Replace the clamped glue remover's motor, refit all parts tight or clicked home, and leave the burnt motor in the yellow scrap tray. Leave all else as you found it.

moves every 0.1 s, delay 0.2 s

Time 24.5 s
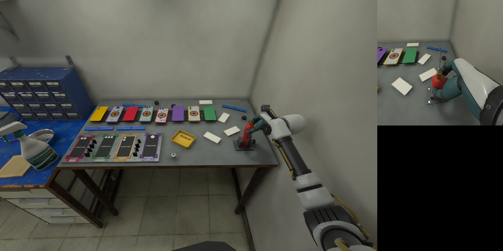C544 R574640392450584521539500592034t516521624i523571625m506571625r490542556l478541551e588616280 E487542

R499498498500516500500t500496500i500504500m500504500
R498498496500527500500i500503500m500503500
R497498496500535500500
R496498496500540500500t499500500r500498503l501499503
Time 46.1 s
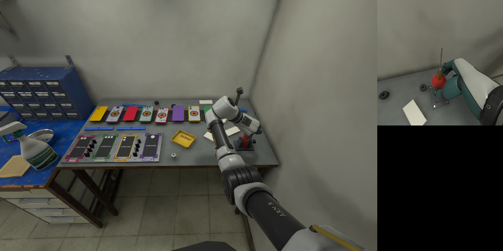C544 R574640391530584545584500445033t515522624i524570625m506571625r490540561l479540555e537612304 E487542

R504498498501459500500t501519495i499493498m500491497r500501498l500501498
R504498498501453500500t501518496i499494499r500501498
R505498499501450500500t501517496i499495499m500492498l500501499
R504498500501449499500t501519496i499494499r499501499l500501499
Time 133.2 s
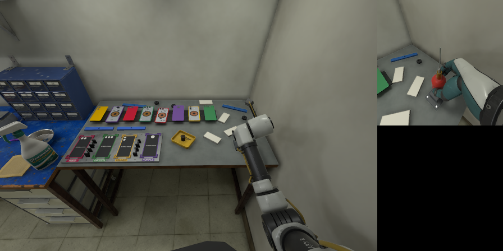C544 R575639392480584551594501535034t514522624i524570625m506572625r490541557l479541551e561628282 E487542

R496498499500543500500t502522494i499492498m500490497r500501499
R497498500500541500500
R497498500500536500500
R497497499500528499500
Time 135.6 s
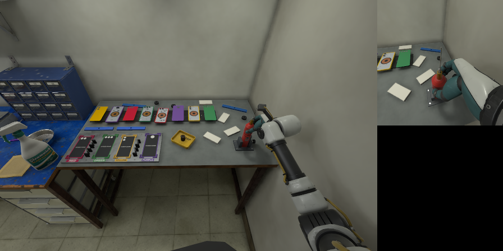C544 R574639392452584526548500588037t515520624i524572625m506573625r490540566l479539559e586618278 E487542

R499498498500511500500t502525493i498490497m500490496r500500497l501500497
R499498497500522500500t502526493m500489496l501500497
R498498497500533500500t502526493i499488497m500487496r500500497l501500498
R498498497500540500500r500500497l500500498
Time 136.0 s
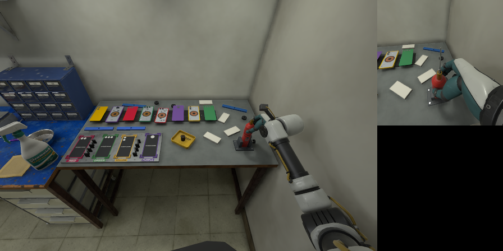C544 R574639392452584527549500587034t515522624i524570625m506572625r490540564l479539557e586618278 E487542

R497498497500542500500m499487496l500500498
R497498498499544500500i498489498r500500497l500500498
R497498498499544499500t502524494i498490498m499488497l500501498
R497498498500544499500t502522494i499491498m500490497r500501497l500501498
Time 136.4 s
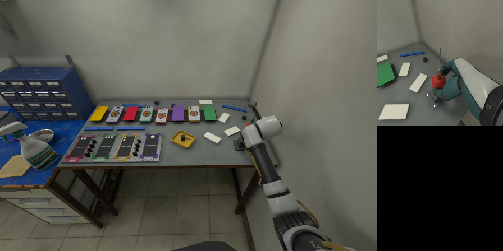C544 R574639392472583547586501551033t515522624i524570625m507571625r490540561l479539555e568627280 E487542

R496499498500544499500t503520495i499493498m500491497
R496499499500542500500t502517496i499494499m500492498l500501499
R496498500500540500500t502516497i499495499r499501499l500501499
R497498500500537500500i499494499
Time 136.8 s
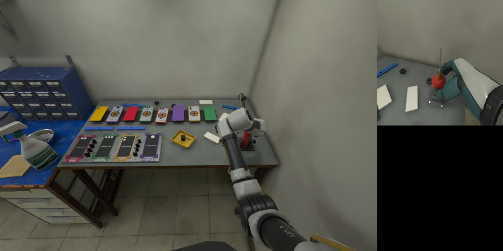C544 R575639392506584554599500489034t514522624i524570625m507571625r490541558l479540552e547624291 E487542

R497498500500529500500r500501499l500501499
R498498499500521500500t501510498i499496499m500495498
R499498498500511500500t500502500i500499500m500499500l500500501
R500498499500502500500t500498500i500502500m500502500r500499501l500499501
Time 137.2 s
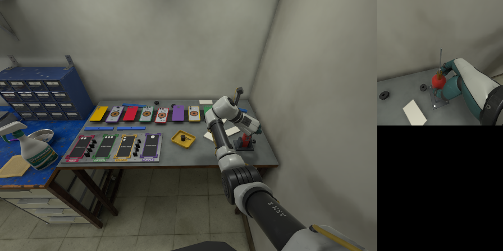C544 R574639391532584544581500441034t514522624i524570625m507572626r490541557l478541551e537610306 E487542

R500498498500493500500t500497500i500504500m500504500
R501499498500484500500t500496500i500504500m500504500
R502499498500474500500
R503499497500466500500t500499500m500501500r500500502l501500501
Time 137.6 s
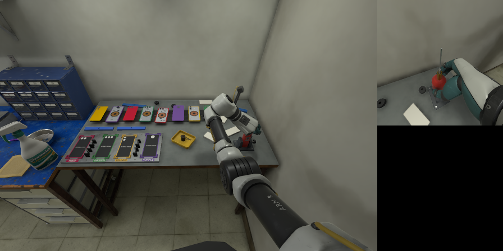C544 R574639391536584541575500434038t514520625i524572626m507573626r490541557l478541552e536607308 E487542

R503498497500461500500t501500500i500501500l501498503
R503498498501459500500t501501500m500499500r500501504l501499505
R503498499501457500500r500500504
R503498500500456500500l500500503
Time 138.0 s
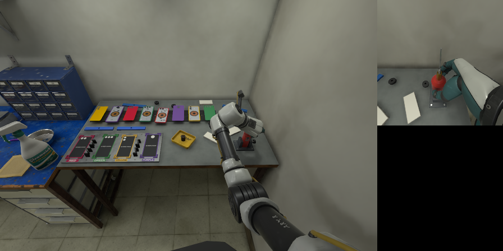C544 R575640391512584553597500477044t514517625i524575626m507577626r490541559l478540553e544622294 E487542

R502497501500456500500r500500502
R502497501501457500500r500500502l500500502
R502497501501458500500
R502497501500459500500t500502500i500498500m500498500r500499503
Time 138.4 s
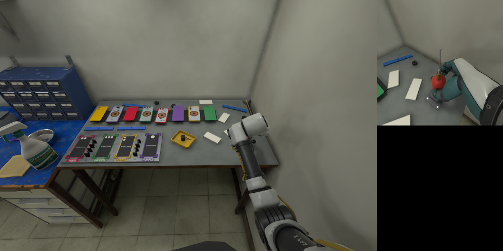C544 R575640392479584550592501539043t515517625i524576626m507576626r490541563l478539558e562627282 E487542

R501497501500465500500t500506500i500495500m500494500
R501498501500473501500i500495500
R501498501500483501500t500503499i500499499m500498499
R500498500500492500500t501512498i499496499m499494498r500501498l501500499
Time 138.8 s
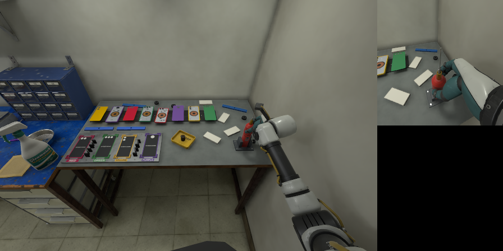C544 R574639392455584530556500583039t515519625i524574626m507574626r490540566l478539559e583620278 E487542

Rt501522494i499491498m499491496r500500497l501500497
R500498499t501526493i499489498m500488496
Rr500500497
Rt500522494r500500497l500500498
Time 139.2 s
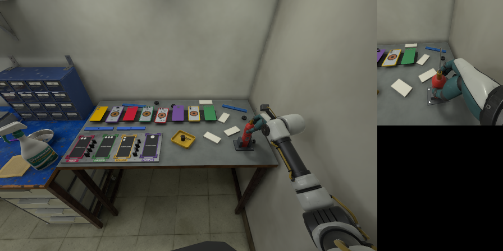C544 R574639392451584523542500591035t516521624i524571625m506572625r490540565l479539559e587617279 E487542

Rt500519495i499492498m500490497l500500498
R500498499500504500500t500521494m499489497r500500497l500500498
R500498499500511500500t500523494i498491498m499488497l500501498
R499498498500522500500t501526492i498489497m499487496r499500497l500501498
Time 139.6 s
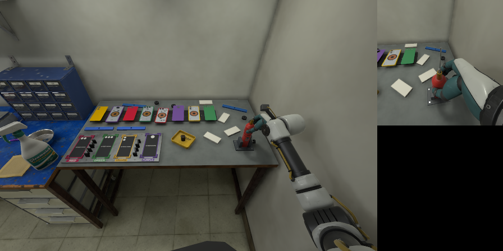C544 R574640392451584523542500591034t516522624i524570625m507572625r491540561l479540555e588617279 E487542

R499498497500532500500m500488496r499501497l500501498
R498498496500539500500t501525493i499491498l500501498
R497498496500543500500t501522494i499492498m500490497
R497498497500544500500t500516497i499495499m500492498r500501499l500501499
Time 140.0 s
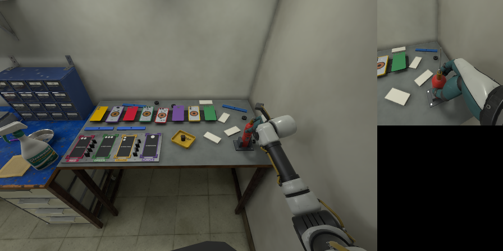C544 R574639392459584536566500575033t515522624i524569625m506571625r490540558l479541552e580623278 E487542

R497498497500544499500t500515497m500493498r500502499
R497498498499544499500
R497499498499544499500t500514497i499496499m500494498
R496498499500543500500r500501500
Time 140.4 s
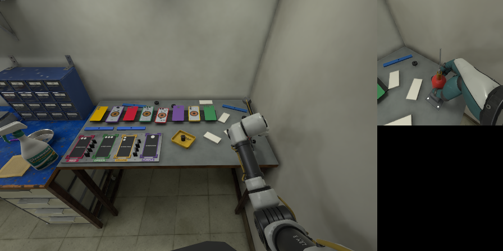C544 R575639392487584553597501522034t515521624i524570625m507572625r490541556l478542551e557627284 E487542

R496498499500540500500t501516497i499495499m500493498
R497498499500537499500t501517496i499494499m499492498
R497498499500530499500t501518496i499493499m499491498
R498498498500522500500t501513497i499495499m500493498
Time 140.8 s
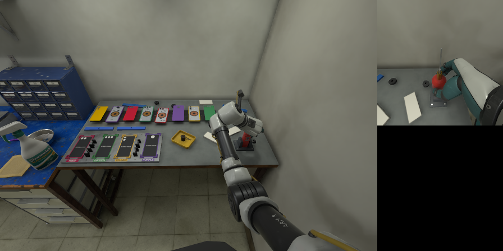C544 R575640392520584550592501462034t514521624i524570625m507572625r490543556l478542551e541618299 E487542

R499498498500512500500t500504500i500499500m500498500
Rt500499500i500502500m501501500
R500498498500494501500t500497500i500504500m500504500
R500499498500484501500t500497500
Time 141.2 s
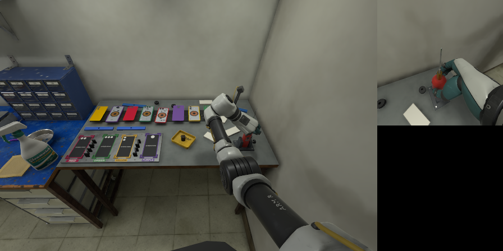C544 R575639391537584541575500433035t515521624i524570625m507572625r490543556l478542551e536605309 E487542

R501499498500474500500
R502499497501467500500i500501500r500499501l500499501
R504498497501462500500i500501500r500500503l500500503
R504498498501458500500i500501500r500499504l500499504
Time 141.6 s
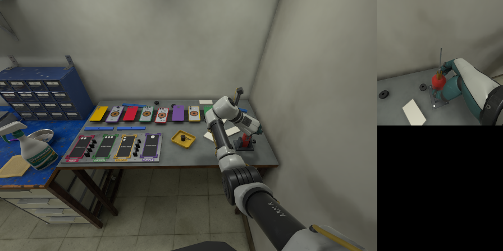C544 R574640391527584547587500450042t515518625i524574625m507576626r490543556l478542551e538614303 E487542

R503498499500457499500t501501500r500497505l501497504
R503498500500457499500r500498506l501498505
R502497501501456500500r500499505
R502497501501456500500r500500502
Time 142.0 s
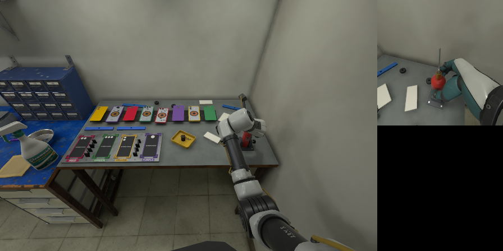C544 R575640391496584554600501506043t515517625i524575625m507576626r490541560l478540555e551626288 E487542

R502497501501457500500r500500501l500500501
R502498501500459500500r500500501
R501497501500464500500t500505500i500495500m500495500l500500501
R501497501500472501500
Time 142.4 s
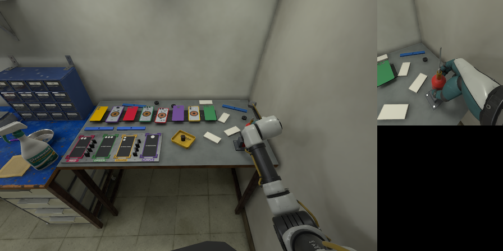C544 R574640392466584542577500564042t515518625i524575625m507576626r490540565l479539558e574625278 E487542

R501498501500482501500t500505500m500495500
R501498500500491500500t500509498i499497499m500496498r500500499l501500499
R500498499500501500500t501519495i499493498m499493497r500500497l501500497
R499498499500510500500t501526492i498490497m499489496
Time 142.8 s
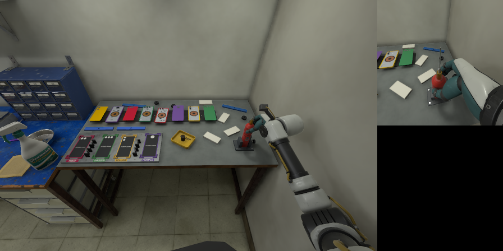C544 R574640392451584524544500590036t516520625i524571625m507573626r490540566l478539559e587617278 E487542

R499498498500521500500r500500497l501500497
R499498497500531500500t501526492i499489497m500488496r500500497l500500498
R498498497500538500500l500500498
R498498497500542500500r500500497l500500498
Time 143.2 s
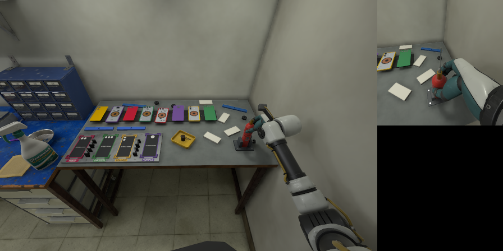C544 R574640392454584530555500584033t515522624i523570625m506572625r490540563l479539556e584620278 E487542

R498498497500544500500t502525493i498489498l500501498
R497498498499545499500r500501497l500501498
R497498498499544499500
R497498498500544499500t501522494i499491498m500490497l500501498
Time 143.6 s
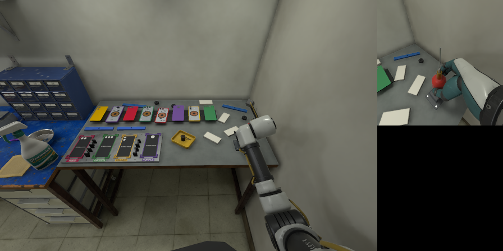C544 R574640392474583548588501547033t515522624i524570625m506572625r490540560l479539554e563628281 E487542

R497498498500543500500t501520495i499492498m500491498r499501499
R497498499500541500500t501519495i499493498m500492498
R497498499500538500500t501517496i499494499r500501499l500501499
R497498499500530499500m499492498r500501499
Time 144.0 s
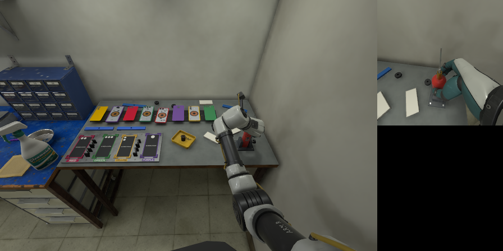C544 R575640392508584554599500484033t515522624i524570625m507572625r490541557l478541552e544622294 E487542

R498498499500522500500t501513497i499495499m499494498
R499498498500513500500t500504499i500498499m500498499
R499498498t500499500i500501500m501501500r500499501l500499501
R499498498500495500500t500497500i500503500m501503500
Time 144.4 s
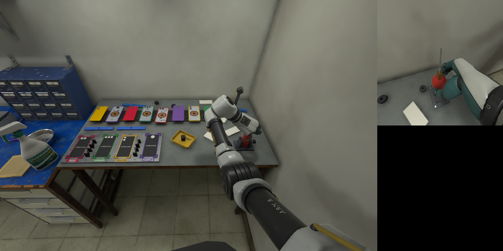C544 R575640391535584542577500437034t515522624i524570625m506572625r490542556l478542551e536607308 E487542

R500498498500486501500t500497500i500504500m500504500
R502499498500475501500
R503499498500467500500i500502500m500501500r500500501l501500501
R503499497500462499500r500499504l501498503
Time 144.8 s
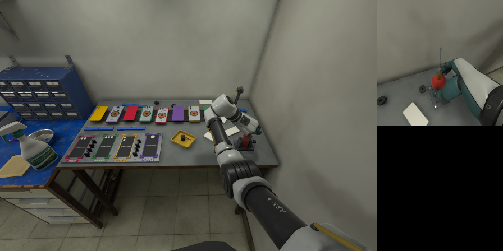C544 R574640391532584544580500440040t515519624i524573625m507575625r490541557l478541552e537609306 E487542

R503498498501459500500i500501500l501497503
R503498499501457500500r500501505l500499505
R503497500501456500500t500501500r500501504
R502497500501457499500m499500500
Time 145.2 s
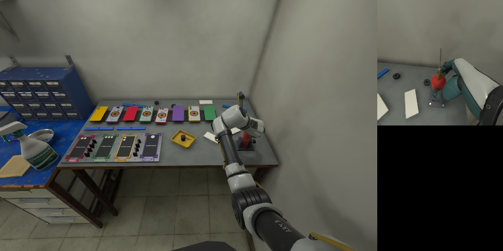C544 R575640391510584553598500481043t515517624i524575625m507576625r490540559l478540554e547624291 E487542

R502497501501456500500r500500502l501500502
R502498501500457500500
R502497501500458500500r500499501
R501497501500464500500t500505500i500496500m500495500r500499501l500500501
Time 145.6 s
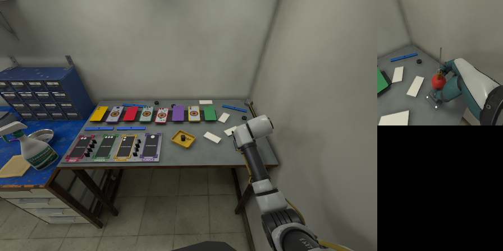C544 R575640392477584549590500543043t515518624i524575625m506576625r490541564l478539558e567627280 E487542

R501497501500472501500
R501498501500481501500i500496500m500495500
R501498501500490500500t500503499i499499500m500499499
R500498500500496500500t501514497i499496499m500495498r500501498l500500498
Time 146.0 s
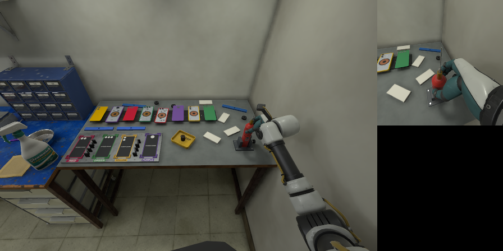C544 R574640392453584527550500586037t515520624i524573625m506573625r490540566l479539559e585619278 E487542

Rt501524494i499491498m500491497r500500497l501500497
R500498499
Rt500518496i499494499m500493498r500500497l501501497
Rt501520495i499493499m500491498r500500497
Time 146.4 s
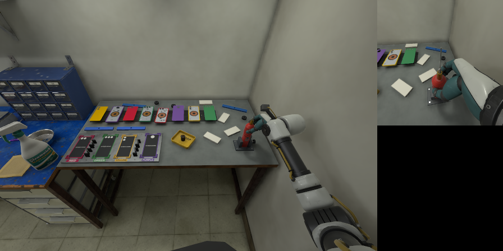C544 R574640392450584522541500591034t516522624i523571625m506572625r490541564l479539558e588617279 E487542

R500498499500503500500t500519496m500492498l500500498
R500498499500510500500t501521494i499492498m500491497r500500497l500500498
R499498498500520500500t501524493i499491498m500490497l500500498
R499498497500530500500r500501497l500501498
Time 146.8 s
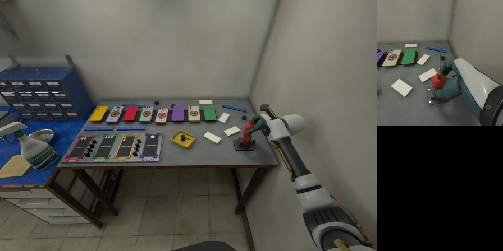C544 R574640392450584523543500590034t515522624i524571625m506572625r490540561l479540555e588617278 E487542

R498498497500538500500l500501498
R498498497500542499500
R498498497500544499500r499501499l500501499
R497499498499545500500
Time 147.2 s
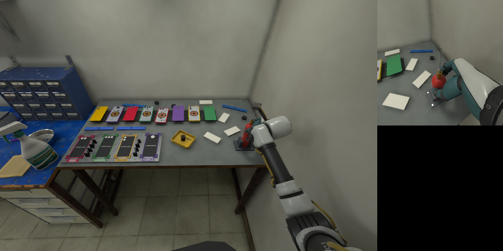C544 R574640392463584540574500567034t515522624i524570625m506572625r491541557l479541552e576625278 E487542

R497499498499545500500
R497499498499545500500t501522494i499492498m500491497r500501499
R497499499500543499500
R496498499500541499500
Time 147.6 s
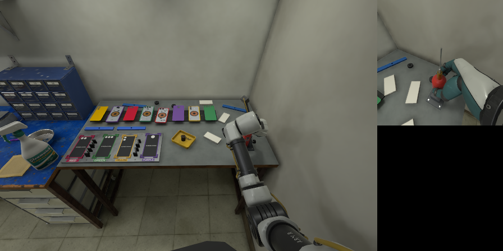C544 R575640392489584554598501518034t515522624i524570625m506572625r490542557l478542551e553627287 E487542

R496498499500539500500
R497498499499532500500t502523494r500501500
R498498498499524500500t502519496i499494499m500492498
R498498498500515500500t501507499i500498500m500497500
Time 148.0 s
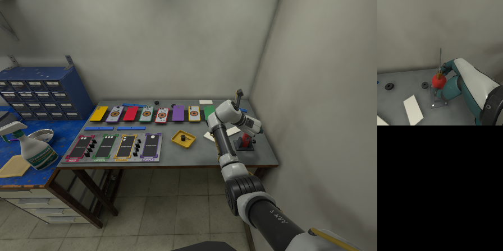C544 R575640392526584548588500452034t514522624i524570625m506572625r490542556l478542551e539615302 E487542

R499498498t500499500i500501500m500501500r500499500
R500498498500495500500t500497500i500503500m500503500
R501499498500486500500t500497500i500503500m500503500
R501499498500476500500
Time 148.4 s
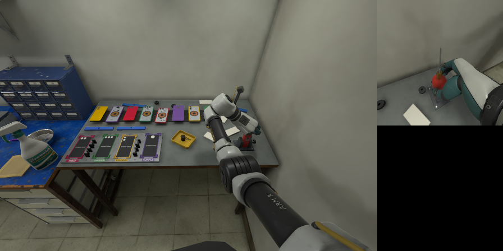C544 R575640391537584540574500433036t515521624i524571625m506573625r490543556l478542551e536605309 E487542

R502499497500469500500m500500499
R503498497500463500500t500499500i500501500m500499500r500500502l500499501
R503498498501459500500m499500500r500500504
R503498499501457500500m500501501l500499501
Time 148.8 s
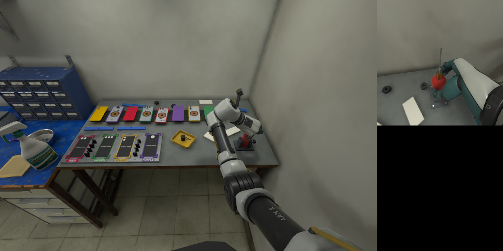C544 R575640391522584549591500459041t515518624i524574625m507575625r490542556l478542551e540617300 E487542

R503498500501456500500i499501500m500501500r500500503l500500502
R503497500500456500500l501499505
R502497500500456500500t500501500r500500502
R502497501501456500500r500500502l501499504
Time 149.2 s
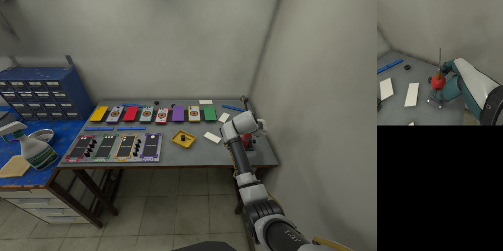C544 R575640392489584553598500519043t515517624i524575625m506575625r490542560l478540553e555627285 E487542

R501498502501459500500
R501498502500463500500t500505500i500495500m500496500r500498504l500500503
R501497501500471501500l500500502
R501497501500480501500t500505500m500496500
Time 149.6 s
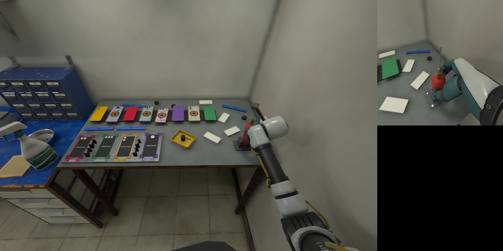C544 R574640392461584537568500573042t515518624i523575625m506576625r490542563l479539558e578624278 E487542

R501498501500489500500t500506499
R500498499500499500500t501516496i499494498m500494498r500500498l500500497
R500498498500508500500t502526493i499490498m500490497r500500497l501500497
R499498498500518500500i499490497m500489496
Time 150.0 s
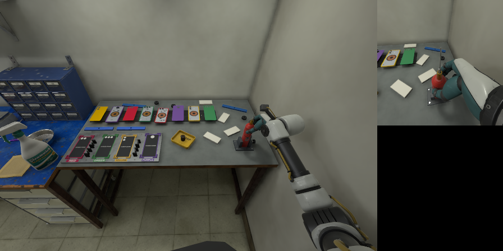C544 R574640392451584523542500591036t515520625i524571625m506572625r490540566l479539560e587617278 E487542

R499498497500529500500t502526493i499488497m499487496r500500497l501501497
R498498497500537500500r500500497
R497498497500542500500l500500498
R497498497500544500500m500488496r500500497l500500498
